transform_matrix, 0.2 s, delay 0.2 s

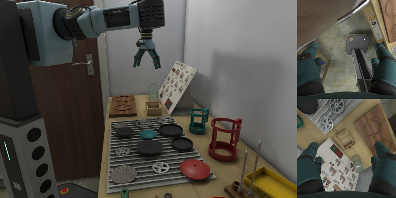R 403 -359 1053, 0 1 -100, 8 100 1, 112, tips 19 -66 131, 19 66 131, -19 66 131, -19 -66 131. L 403 216 1149, 0 0 -100, 0 -100 0, 112, tips 19 66 131, 19 -66 131, -19 -66 131, -19 66 131. Base. Camera -520 -789 1201, 86 40 -32, 41 -91 -1
right matrix: -0.997 0.076 0.002 0.403 0.076 0.997 0.005 -0.359 -0.001 0.005 -1.000 1.053; gripper: 0.112; thumb: 0.019 -0.066 0.131; index: 0.019 0.066 0.131; middle: -0.019 0.066 0.131; ring: -0.019 -0.066 0.131
left matrix: 1.000 0.000 -0.003 0.403 0.000 -1.000 -0.001 0.216 -0.003 0.001 -1.000 1.149; gripper: 0.112; thumb: 0.019 0.066 0.131; index: 0.019 -0.066 0.131; middle: -0.019 -0.066 0.131; ring: -0.019 0.066 0.131
base: 0.000 0.000 0.000

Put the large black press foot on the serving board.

right matrix: -0.993 0.114 -0.001 0.349 0.114 0.993 0.001 -0.425 0.002 0.001 -1.000 0.978
left matrix: 1.000 0.000 -0.002 0.403 0.000 -1.000 0.001 0.217 -0.002 -0.001 -1.000 1.149
